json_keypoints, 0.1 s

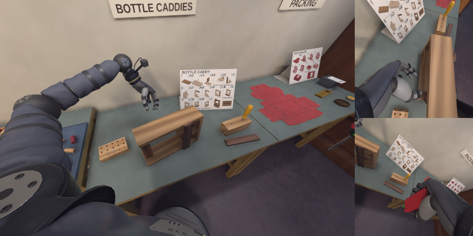R 471 -359 443, 0 0 -100, 88 48 0, 32, tips -6 22 121, 22 65 124, 6 72 125, -12 76 122, -27 68 109. L 495 299 259, -58 -38 -73, -82 24 52, 40, tips 15 -20 125, 24 -74 125, 6 -74 126, -10 -40 66, -22 -39 60. Base. Head 20 47. Camera 126 27 654, 64 23 -73, 34 -94 0
{"right": {"points": [470.3, -359.0, 563.3, 447.8, -371.5, 443.2, 493.4, -346.8, 443.3], "thumb": [-5.9, 21.8, 121.1], "index": [22.0, 65.3, 123.9], "middle": [5.8, 72.1, 124.9], "ring": [-11.9, 76.1, 122.4], "little": [-27.4, 68.3, 109.4]}, "left": {"points": [564.3, 344.5, 345.9, 470.9, 306.5, 274.3, 519.6, 292.4, 243.0], "thumb": [15.3, -19.8, 124.7], "index": [23.7, -74.3, 125.1], "middle": [6.1, -74.5, 125.7], "ring": [-10.2, -40.4, 66.4], "little": [-21.6, -39.1, 59.7]}, "base": [0.0, 0.0, 0.000], "head": [0.346, 0.820]}

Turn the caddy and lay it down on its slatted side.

{"right": {"points": [469.9, -358.7, 564.4, 454.0, -367.8, 444.4, 486.5, -350.1, 444.4], "thumb": [8.2, 54.5, 113.4], "index": [19.9, 48.3, 117.2], "middle": [5.5, 59.9, 120.2], "ring": [-11.1, 71.6, 121.7], "little": [-27.3, 68.8, 109.4]}, "left": {"points": [575.5, 340.6, 326.8, 476.1, 295.2, 268.8, 521.2, 283.9, 231.2], "thumb": [15.4, -19.4, 124.7], "index": [23.6, -74.4, 125.0], "middle": [6.1, -74.6, 125.7], "ring": [-10.2, -40.4, 66.8], "little": [-21.3, -39.1, 59.8]}}
